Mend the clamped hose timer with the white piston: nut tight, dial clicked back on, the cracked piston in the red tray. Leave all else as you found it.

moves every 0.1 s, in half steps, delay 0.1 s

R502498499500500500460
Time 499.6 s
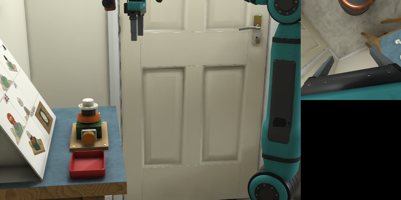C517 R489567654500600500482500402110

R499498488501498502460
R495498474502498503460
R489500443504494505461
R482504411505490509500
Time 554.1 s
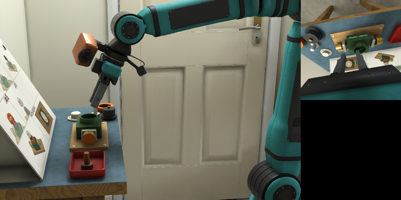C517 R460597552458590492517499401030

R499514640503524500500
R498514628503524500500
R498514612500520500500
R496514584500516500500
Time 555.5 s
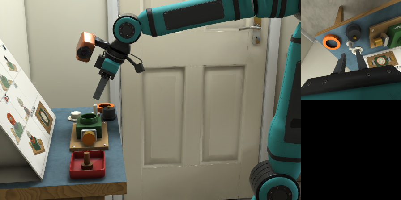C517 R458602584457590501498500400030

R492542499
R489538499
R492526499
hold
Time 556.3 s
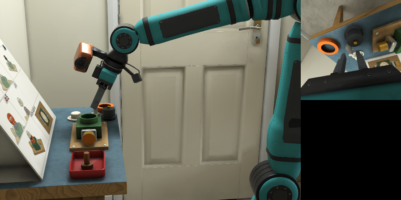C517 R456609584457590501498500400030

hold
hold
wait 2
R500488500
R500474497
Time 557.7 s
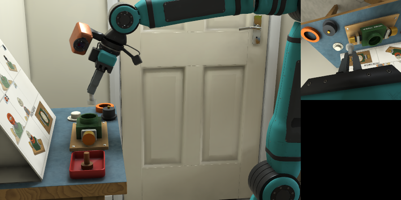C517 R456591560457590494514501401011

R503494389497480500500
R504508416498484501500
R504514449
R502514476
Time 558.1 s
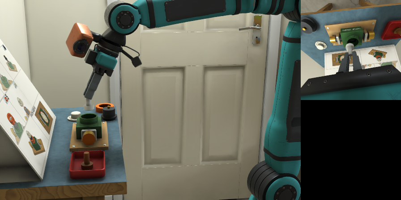C517 R457590543458590490525500403011

R501508492500498500500
hold
hold
hold
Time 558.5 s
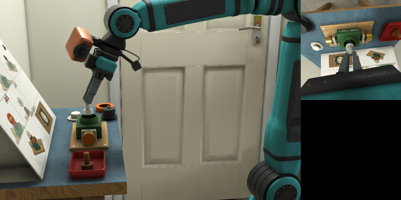C517 R456592541458590489526500403011

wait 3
R503500500
R503504500
R503508500
R503510500
R503510500
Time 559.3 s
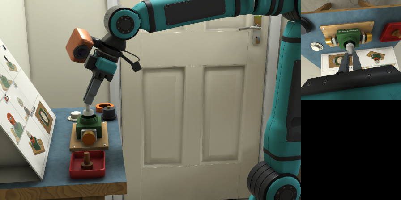C517 R457593541458590489526500403011

R503510500
R501512502
R501512502
R501512502
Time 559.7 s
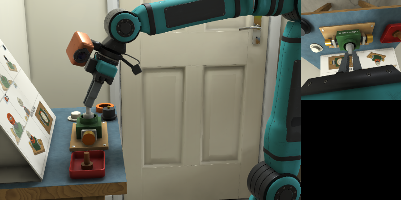C517 R457595541459590489526500403011

R503510500
R503510500
R503510500
R503512500
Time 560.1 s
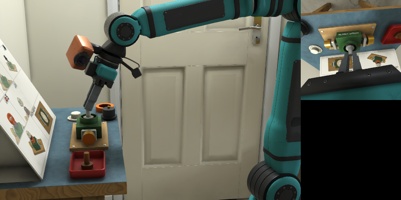C517 R457597541458590489526500403011

R503512500
R501512502
R501510502
R501508502
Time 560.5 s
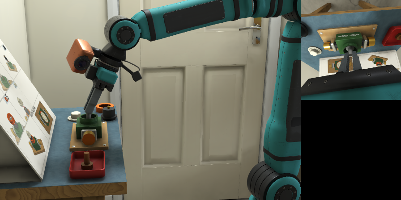C517 R457600541459590489526500403011

hold
hold
R503500500
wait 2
R503500500499500498519
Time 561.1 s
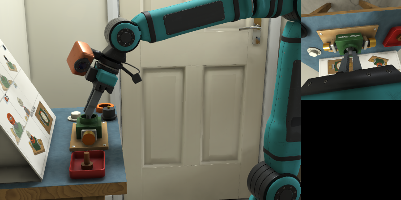C517 R457601541458590489526500403011

hold
hold
hold
R503496500
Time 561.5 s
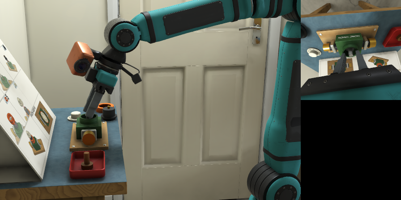C517 R457601541459590489526500403030

R501492502
R506486511500502500500
R512476529500506500500
R522474558500512500500
R533478591500518500500
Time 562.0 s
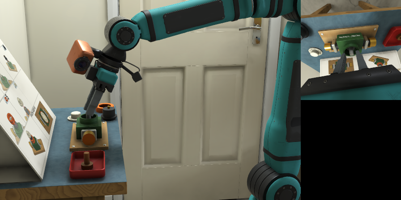C517 R457600542459591489525500403030

R541490618500522500500
R543500631500524500500
R543508631500524500526
R539512619502522499500
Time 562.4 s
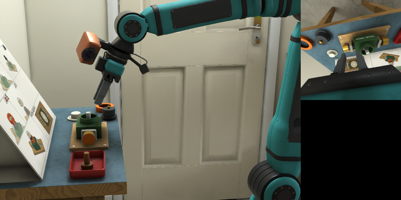C517 R462597559458590493515499401030

R530516598503520500500
R521516570503514500500
R513514543503510500500
R507508522
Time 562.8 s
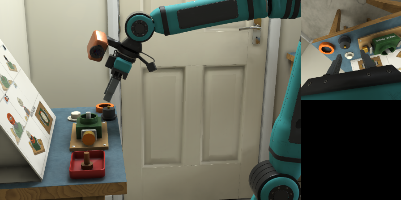C517 R467600575457590498503499400056

hold
hold
hold
hold
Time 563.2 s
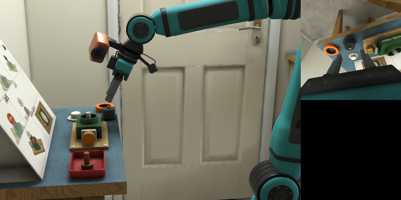C517 R468601578457590499501500400056

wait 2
R503510500
R504526499
R504544499
R502554499
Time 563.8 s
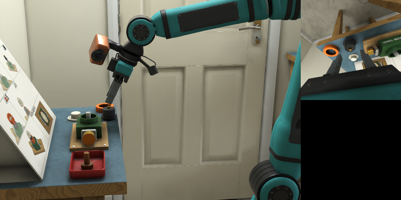C517 R468603578457591500501500400056

R497550500
R494540499
R494524499
hold
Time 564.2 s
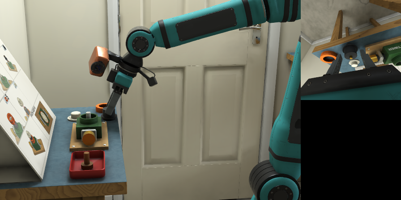C517 R468611578458591500501500400056

hold
hold
R503498500500500500460
R503498500500500500460
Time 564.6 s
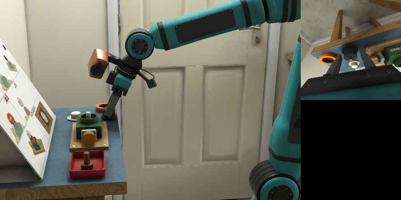C517 R467612578457590500501500400056

R503498500500500500460
R503498500500500500490
R502498499500500500490
R502498499500500500490
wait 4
R501488502
R502474499
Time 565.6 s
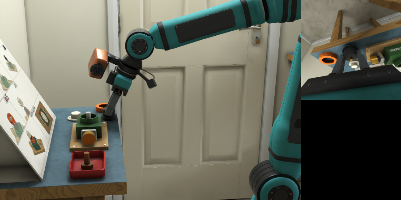C517 R467612578458591500501500400037

R499446488500494500500
R494420472500488500500
R486408443500482500500
R477412414500480500500
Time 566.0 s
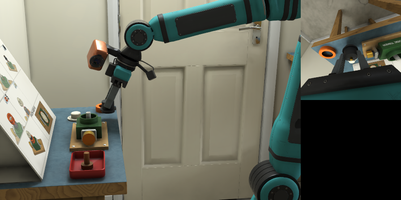C517 R467604576458591498505500400037

R471428391498478501500
R467444379498478501500
R466462374497480500500
R467474379497480500500
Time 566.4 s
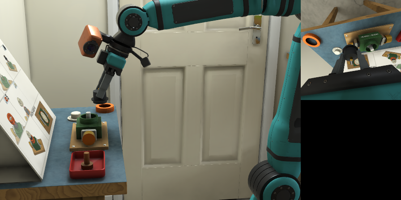C517 R462593559458591493517501401037

R472488398498484501500
R479500420498486501500
R488508451
R494510476
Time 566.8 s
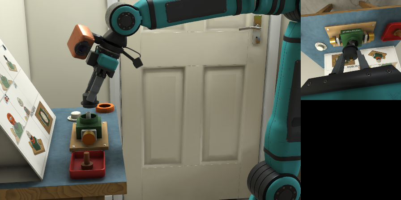C517 R457591543459591490525500403037

hold
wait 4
R503498500
hold
hold
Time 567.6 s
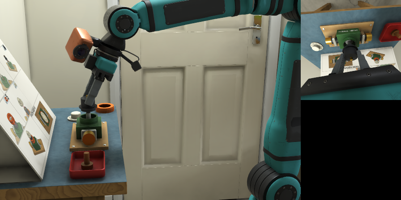C517 R457592541459590489526500404037

R503500500
R504504502
R504508502
R504510502
R503510500
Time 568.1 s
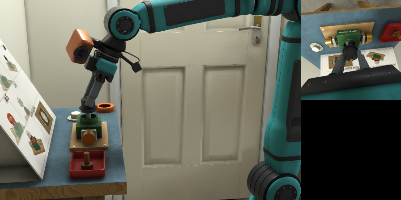C517 R457593541459590489526500404037

R503510500
R503510500
R501510502
R501510502
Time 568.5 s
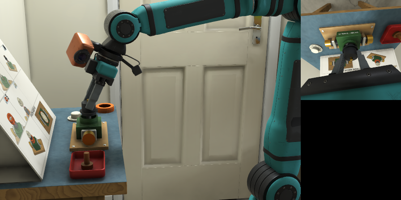C517 R457596541459591489526500404037

R501512502
R503512500
R503512500
R503508500
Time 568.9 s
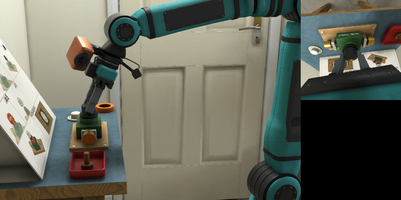C517 R457598541459590489526500404037

hold
hold
hold
R503498500500500500519
hold
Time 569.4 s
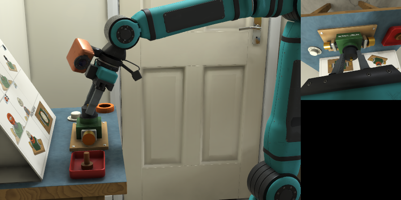C517 R457599541459590489526500404037

hold
hold
R501494502
R501480502
R502462503502500499500
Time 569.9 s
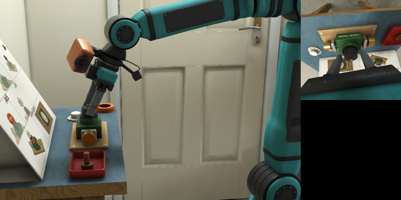C517 R457599541459590489526500404056

R505450519505496496500
R506450541508492491500
R509466577515488486500
R513486609518486481500
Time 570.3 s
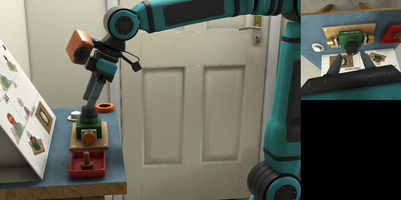C517 R457593543461591490528501404056

R516508629520482477500
R518522638518480474518
R518534641516480472500
R516542639514480472500
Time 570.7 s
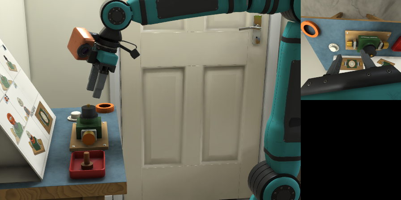C517 R459592562472596496538507408066

R518550638511480471500
R517554633509478473500
R516554622506480475500
R514554603503482478500
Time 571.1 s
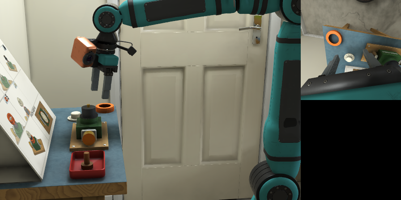C517 R461600584488599499549505413074

R512546574501486482500
R508536547502490486500
R506522524
hold
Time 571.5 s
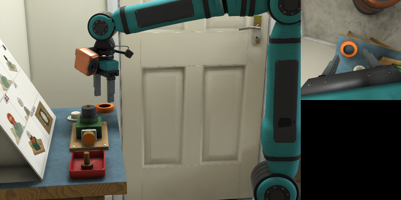C517 R463608598498600499557500418074

hold
hold
hold
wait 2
R500516500
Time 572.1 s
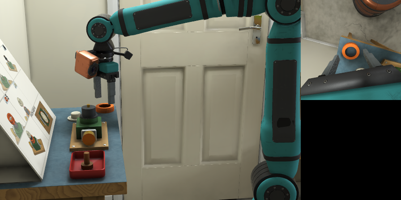C517 R463609599500600500558500418074

R501530502
R503542500
R503540500
R502528499
